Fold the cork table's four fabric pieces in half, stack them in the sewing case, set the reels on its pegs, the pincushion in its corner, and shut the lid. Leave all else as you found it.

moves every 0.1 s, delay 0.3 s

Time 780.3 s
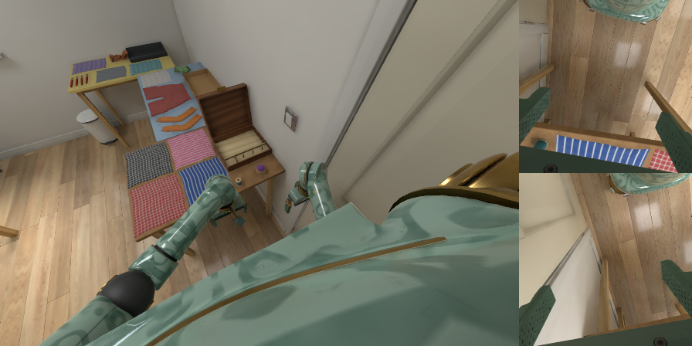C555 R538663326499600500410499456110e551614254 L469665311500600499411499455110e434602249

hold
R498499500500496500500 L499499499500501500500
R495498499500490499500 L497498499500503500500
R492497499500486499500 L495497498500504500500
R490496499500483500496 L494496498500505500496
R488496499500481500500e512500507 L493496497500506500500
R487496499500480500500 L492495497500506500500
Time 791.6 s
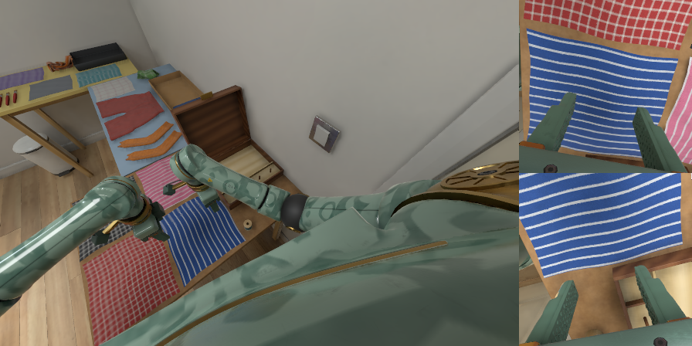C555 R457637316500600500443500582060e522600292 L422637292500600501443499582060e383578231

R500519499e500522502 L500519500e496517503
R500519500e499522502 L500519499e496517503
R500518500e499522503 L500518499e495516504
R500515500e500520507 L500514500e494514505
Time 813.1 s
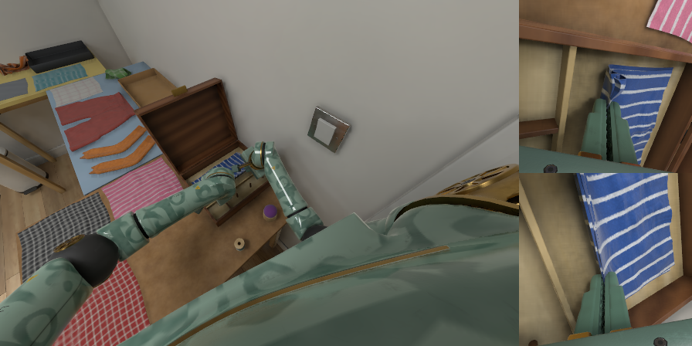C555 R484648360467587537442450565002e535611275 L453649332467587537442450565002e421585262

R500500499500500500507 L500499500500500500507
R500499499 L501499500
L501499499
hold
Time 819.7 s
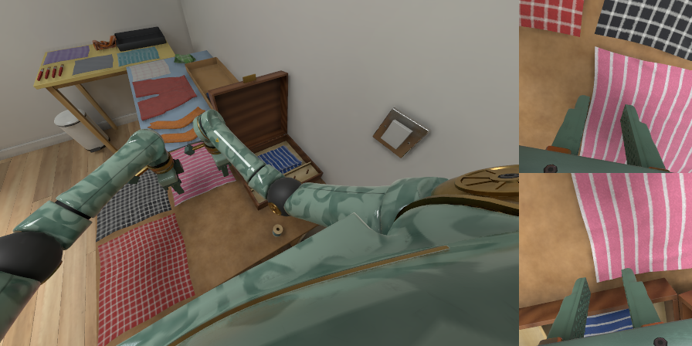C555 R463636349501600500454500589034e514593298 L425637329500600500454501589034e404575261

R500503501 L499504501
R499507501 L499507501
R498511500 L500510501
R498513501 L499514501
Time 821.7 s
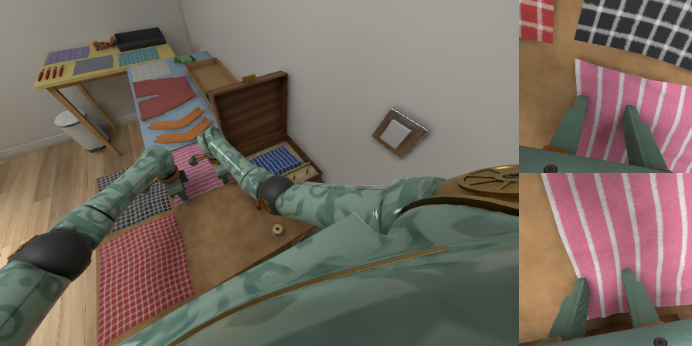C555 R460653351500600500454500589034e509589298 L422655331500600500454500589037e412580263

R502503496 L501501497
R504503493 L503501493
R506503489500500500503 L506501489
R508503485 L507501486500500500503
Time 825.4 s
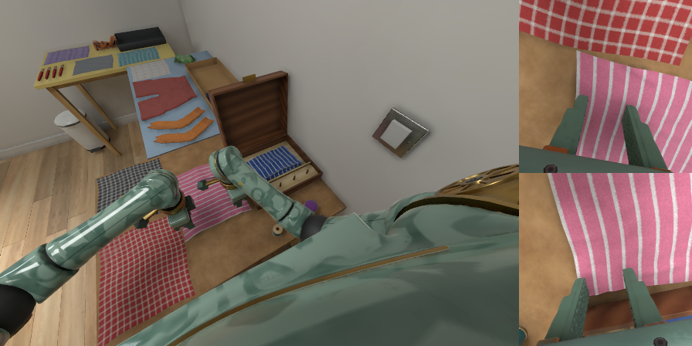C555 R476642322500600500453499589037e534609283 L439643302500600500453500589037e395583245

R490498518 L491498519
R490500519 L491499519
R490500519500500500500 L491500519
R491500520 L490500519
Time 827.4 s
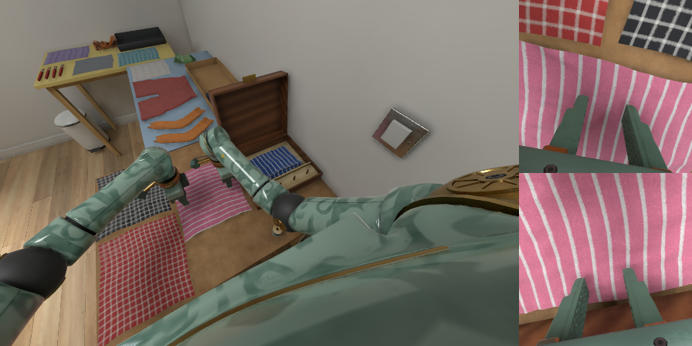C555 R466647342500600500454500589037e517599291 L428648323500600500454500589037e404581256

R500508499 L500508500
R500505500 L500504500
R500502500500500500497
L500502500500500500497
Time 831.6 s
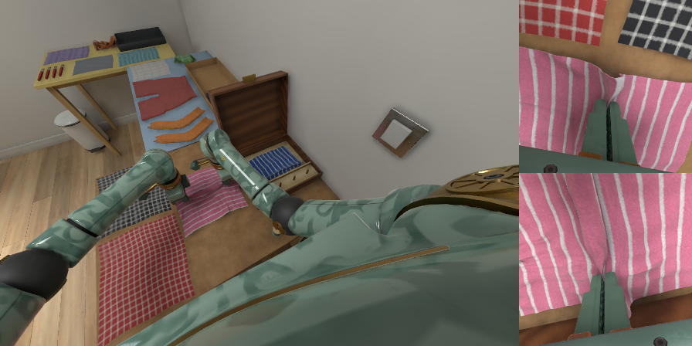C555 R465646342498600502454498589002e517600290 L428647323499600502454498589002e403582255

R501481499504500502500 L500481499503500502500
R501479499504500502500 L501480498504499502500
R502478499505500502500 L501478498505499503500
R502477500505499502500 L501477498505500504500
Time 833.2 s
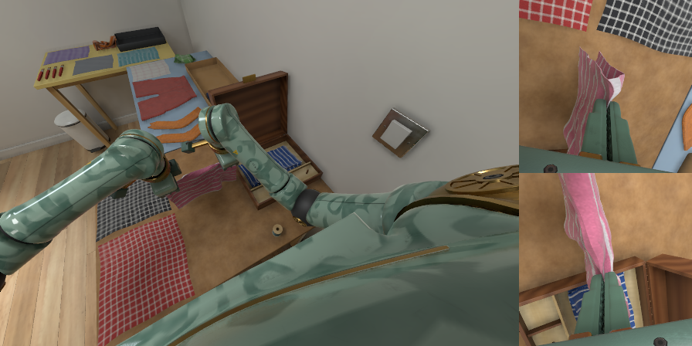C555 R468612340483594528452467581002e529602296 L432613319483594529452467581002e391570252

R502497500 L501497498
hold
hold
hold
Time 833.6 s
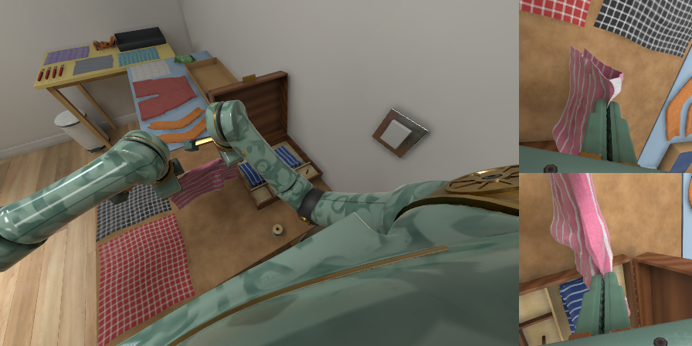C555 R470606340477591534450459576002e533602297 L435608317478591534450459576002e391568254

B500499498
B501493486
B502483469
B503474453
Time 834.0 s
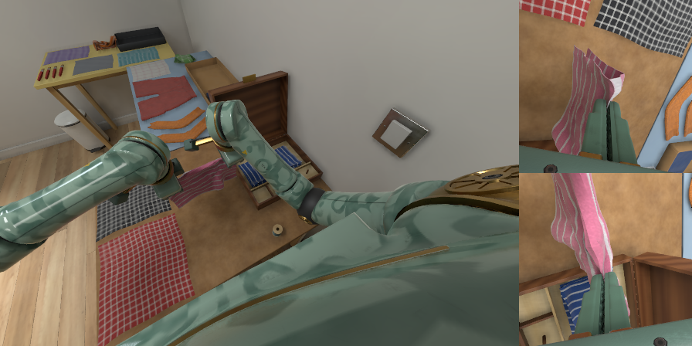C555 R470606340477591534450459576002e533602297 L435607317478591535450459576002e391568254

B504469444
B504468443
B503473451
B502481466
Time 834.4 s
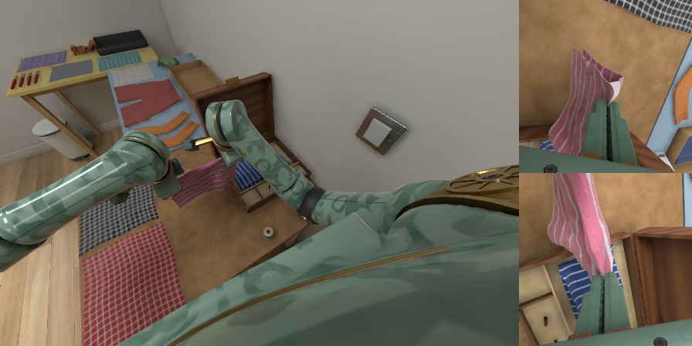C555 R470606340478591534450459576002e536602297 L435608317478591535450459576002e393568258

B501491484
hold
hold
hold
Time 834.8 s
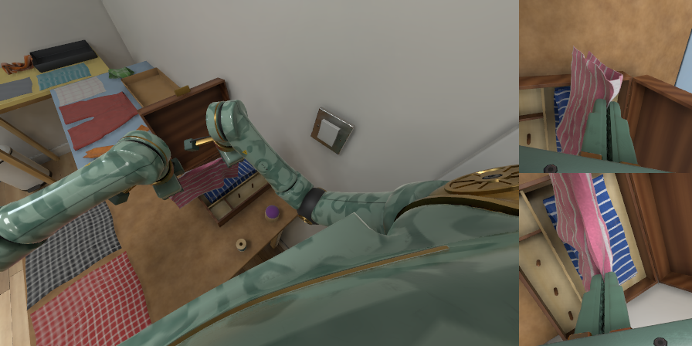C555 R470606340477591533450459576002e532602296 L435607317478591534450459576002e390568254

hold
hold
hold
hold
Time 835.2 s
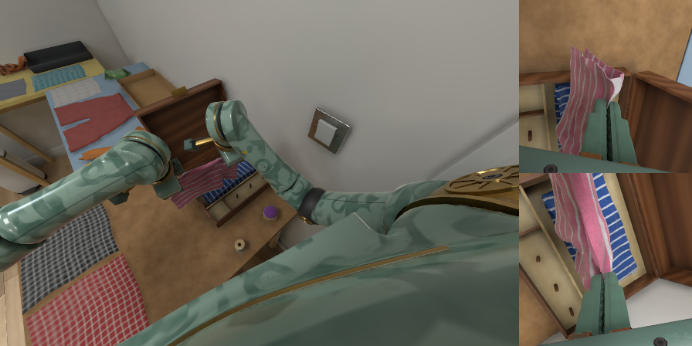C555 R470606340478591534450459576002e533602297 L435608317478591535450459576002e391568254

R500500500500500500500
hold
hold
hold
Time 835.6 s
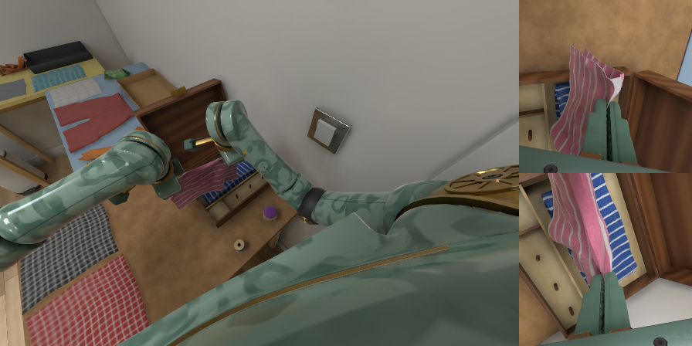C555 R470606340477591534450459576002e533602297 L435608317478591535450459576002e391568254

hold
R501499500
hold
hold
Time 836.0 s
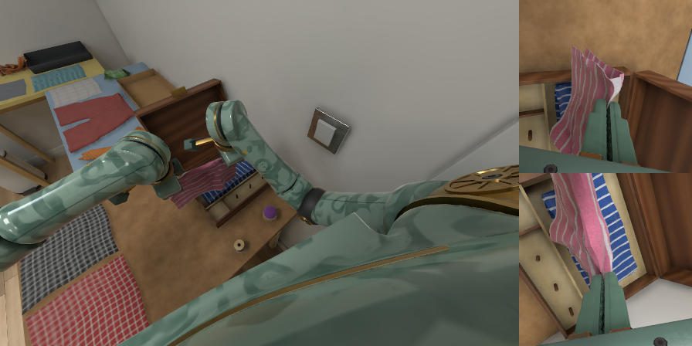C555 R470606340477591534450459576002e533602297 L435608317478591534450459576002e391568254

hold
hold
R501500503 L501500502
R502500515502498500500 L503500512501498501500
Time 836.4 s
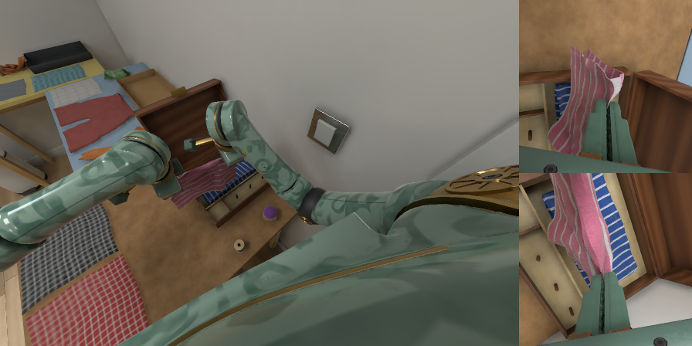C555 R470606340477591533450460576002e533602297 L435608317478591534450459576002e391568254

R503500528503497501500 L504499522502496502500
R504500534503496502500 L505499527502496502500
R503500534503496502500 L505499527502496502500
R502500531503496501500 L504499525502496502500
R502499529503497501500 L503500524503496502500
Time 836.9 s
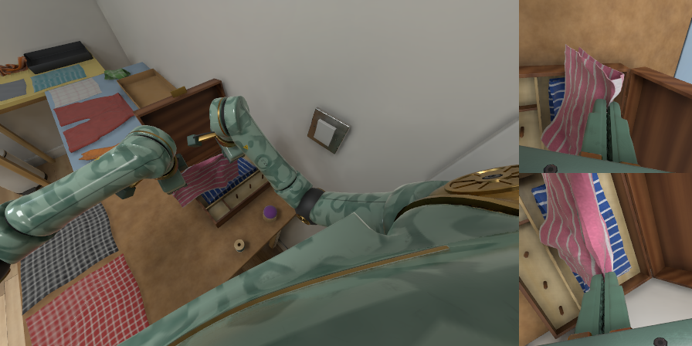C555 R470606346476591534448458574002e531602297 L436608322476591535448458574002e394567258

R501499528502498501500 L502500522503497501500
R500500525502498501500 L500499520502497501500
R498500522502498501500 L498499518501497502500
R497499520502498501500 L496499515501498502500
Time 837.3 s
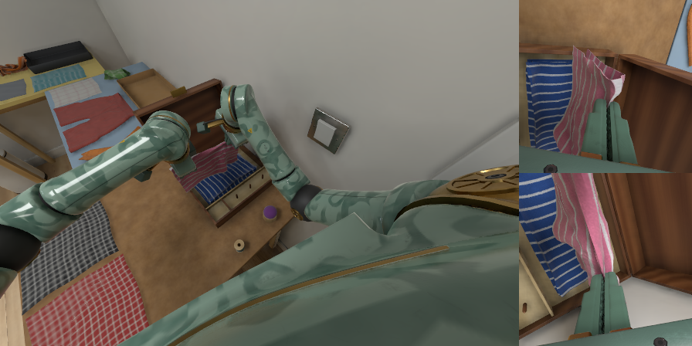C555 R471606359471589536445454570002e529600299 L438608334472589536445454570002e402567264

R496500517502498501500 L495500513501499501500
R495502516 L494502512501499501500
R495503515502499500500 L493504511501498501500
R495504514 L493505511
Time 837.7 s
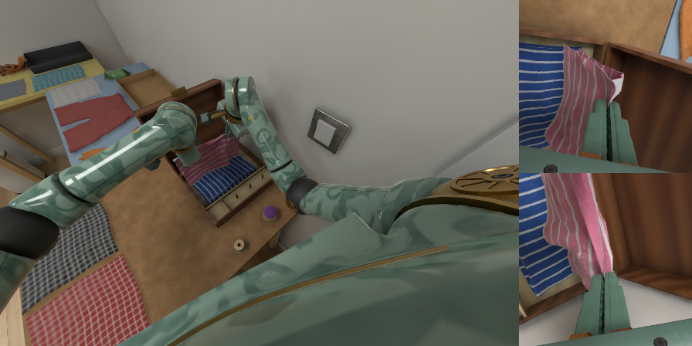C555 R470606369468588536443452567002e525597302 L438608342469588537443452567002e407566268

R496507512 L493506510500499501500
R496507512501500500500 L493507508
R496508511 L493509507
R496508509501500500500 L493509506500499501500
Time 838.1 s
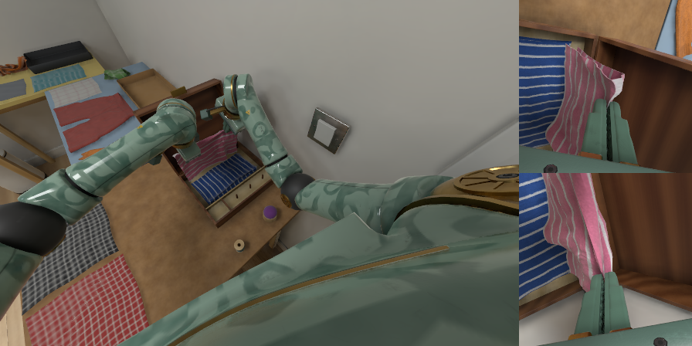C555 R467608376467587536442451565002e522594303 L435609348468587537442451565002e410566270

R498505506 L495505503
hold
L499500499
hold
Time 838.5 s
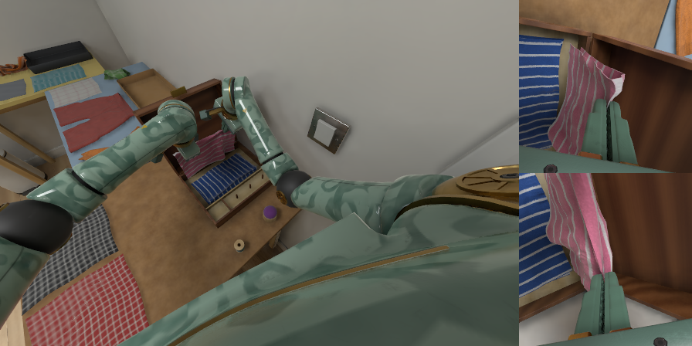C555 R464611380466587536442451564002e520592304 L433613351467587537442450564002e411566270

hold
hold
hold
R502499501
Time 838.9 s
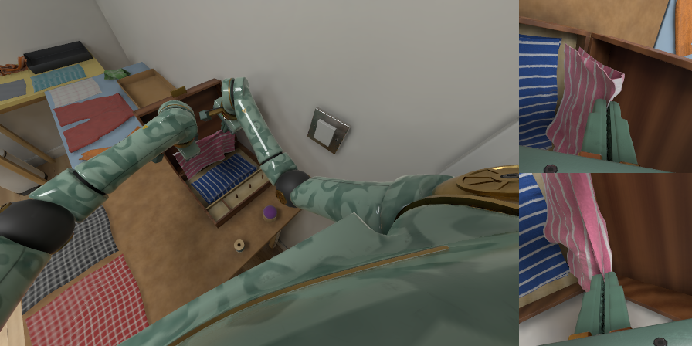C555 R464612380466587536442450564002e519592304 L433613351467587537442450564002e411566271

hold
hold
hold
hold
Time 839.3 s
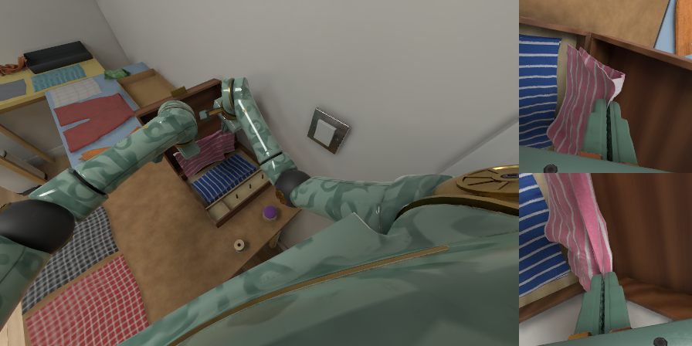C555 R464612380466587536442450564002e519592304 L433613351467587537442450564002e411566271

hold
R498504505502500500500 L495504503501500501500
R495508509503500501500 L492508506501500502500
R495509508 L492510506501500502500
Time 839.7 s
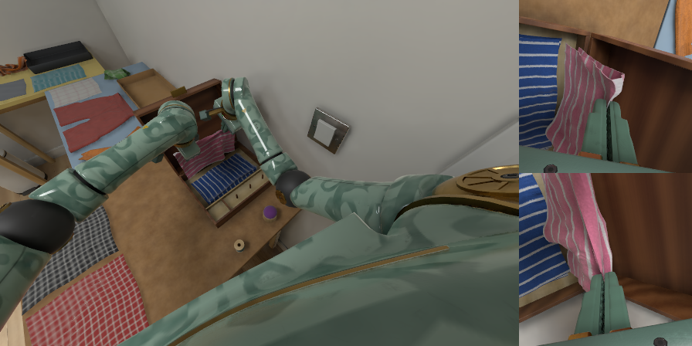C555 R464612380466587536442450564002e519592304 L433613351467587537442450564002e411566271

R497508506502501501500 L494510504
R499508504 L496509502501500501500
R501509501 L498509499
R503509498 L500509496
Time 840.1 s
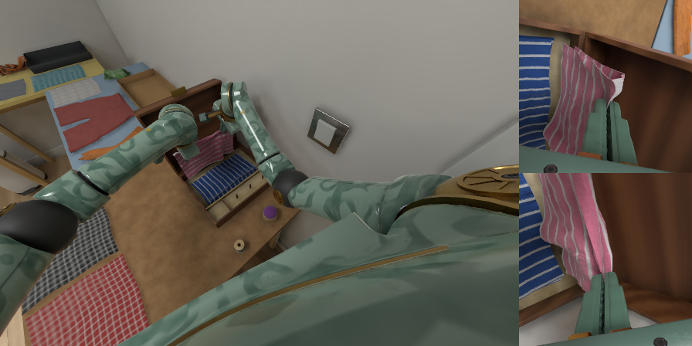C555 R462615382465586538442448563002e518592303 L431616354466585539443448563002e412567271

R506508496 L502508494
R509507493500500499500 L505508491499499500500
R511508491 L508508488498499500500
R511507490499501499500 L508507488
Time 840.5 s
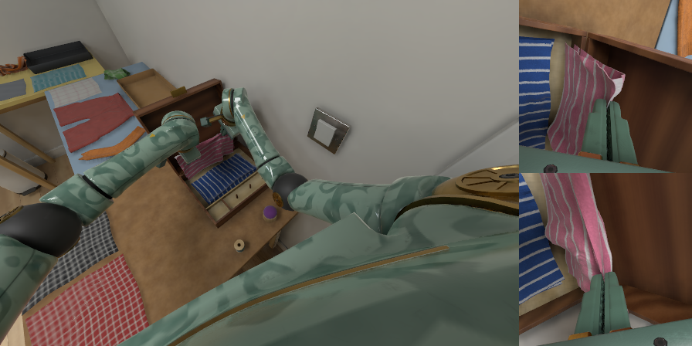C555 R462619382464585539443447563002e518593302 L431620354466585540443447563002e413568270

R512506490 L508507488499500500500
R512506490 L508507488
R512507490500500499500 L509507488
R512507489500500498500 L509507487499499500500
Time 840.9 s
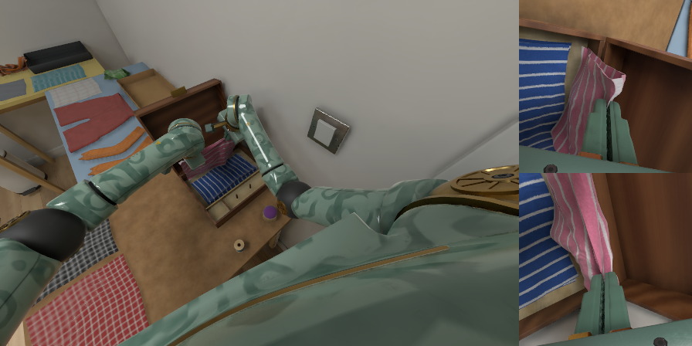C555 R466622377465586537442449564002e521598297 L435624349466586539442449564002e413572268

R512508489 L509508487
R512509489499501499500 L509510487498500500500
R513511489499501498500 L509511487498500499500
R513513489499500498500 L510513487498500499500
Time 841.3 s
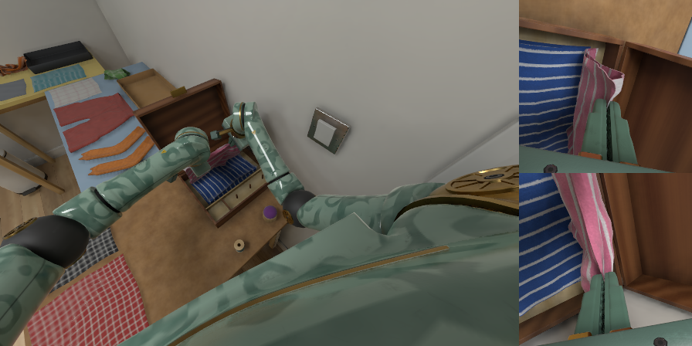C555 R471625372466586537442450564002e525602293 L440627344467586538442449564002e413575267

R513514489499500498500 L510514487498500499500
R512513490499501498500 L509514487497500499500
R511513490498501497500 L508514488497500499500
R511513491 L508513489498500499500
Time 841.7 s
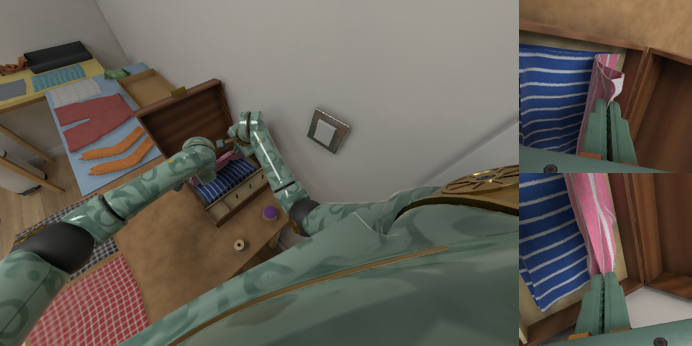C555 R475630368467588535441452565002e528604290 L444631340468588536441452565002e414577265

R510512492499500498500 L507512489498499499500
R510511492498500498500 L507512490498499498500
R509511493498501498500 L506511491498500498500
R509511494499501498500 L506511491497500499500
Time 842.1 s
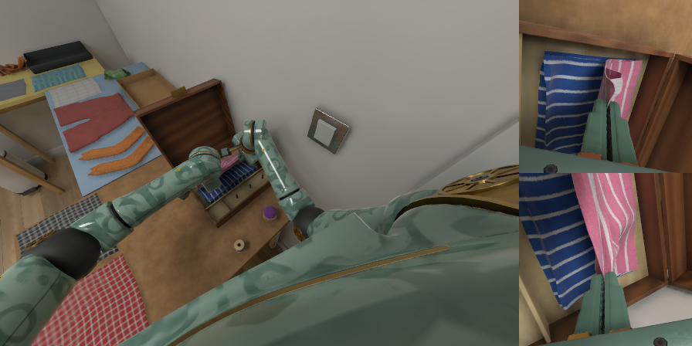C555 R479636363470590533440455566002e532607285 L448637335470589533440455566002e415581263

R509510493499500497500 L505511491497500499500
R508510494499500497500 L505511491498500499500
R507510495499500498500 L504510492498500499500
R507509495499500498500 L504510493498500499500
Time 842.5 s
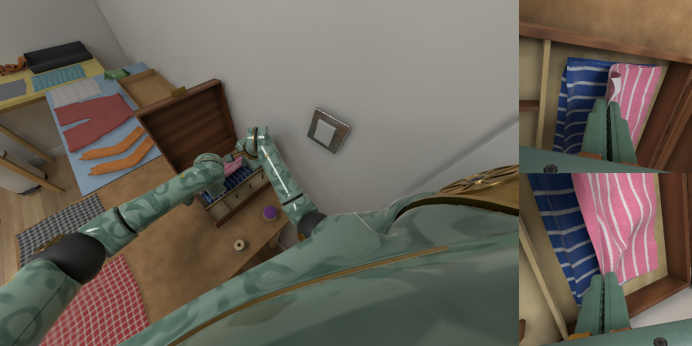C555 R482641360472591530439459567002e534609283 L451642331473591531439459568002e417583262

R507508496499501498500 L503509494498500499500
R505505498 L501506496
hold
R502500501500500499500 L499501498
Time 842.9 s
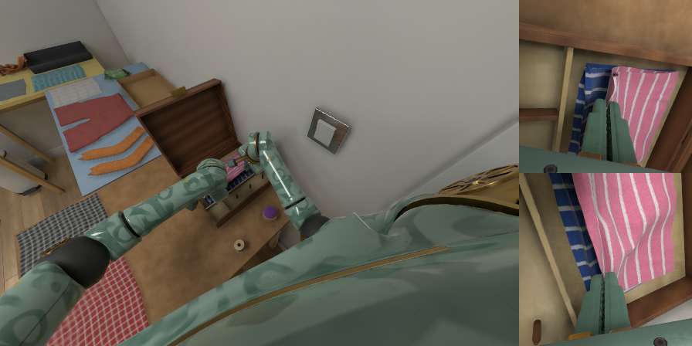C555 R484644358474592528438462568002e535609281 L453646329475592529438462568002e418585261

hold
hold
hold
R501500501501500500510 L498500498499499501510
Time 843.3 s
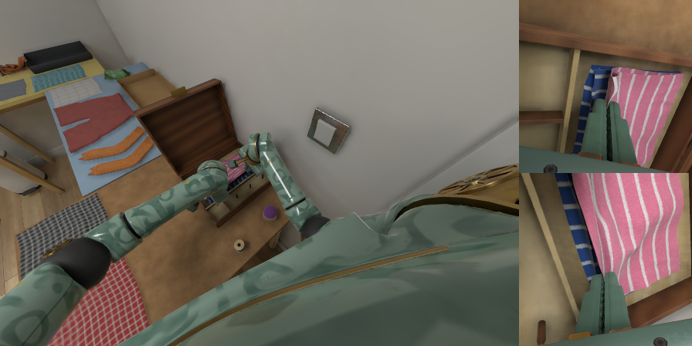C555 R485645357474593527437463569002e535610281 L454647329476593529438462569002e418585261

R501500501501500500507 L498500499499499501507e499497502
hold
hold
R500499499500500499505 L501499499500500500506
hold
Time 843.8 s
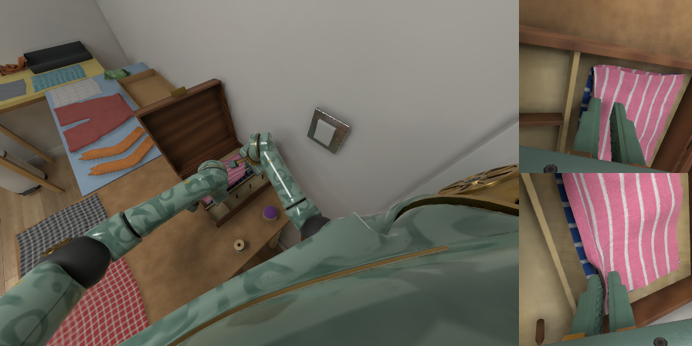C555 R485645358474593528437462568007e535610281 L453647328475593528438462568007e418585261

R500498499500500500505 L501499499500500500504
R500498499 L500498500
R500498499500500500503 L501497499500500500504
R501496499 L501496499
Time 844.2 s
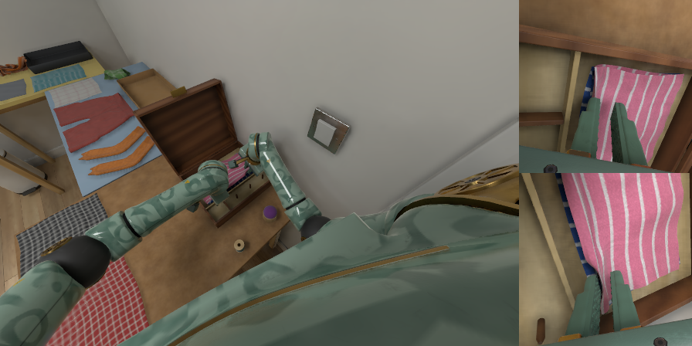C555 R485645357475593528437463568017e535610281 L453647328475593528438462568017e418585262

R501494498499500500503 L501495499499500499500
R501493498499500499500 L501493499
R501492498499500499503 L501491498499501499505
R501490498498501499500 L501490498499500499500
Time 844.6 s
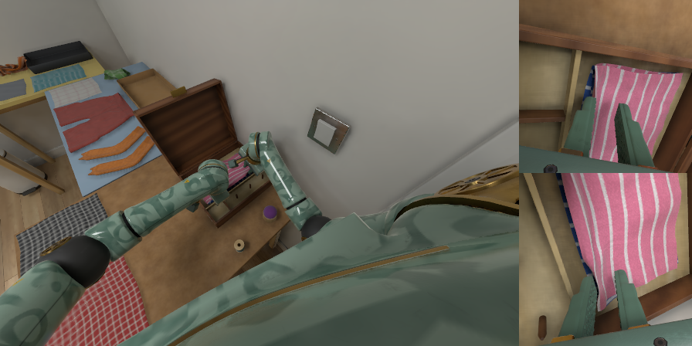C555 R485644357475593528437463568023e536610281 L454645328475593528437463568021e418584262

R501489498498501498500 L501490497498500498503
R501489497498500498500 L501489497498501498500
R500488495498501498505 L499487496498501498500
R499485493497501498500 L498486495497501498500
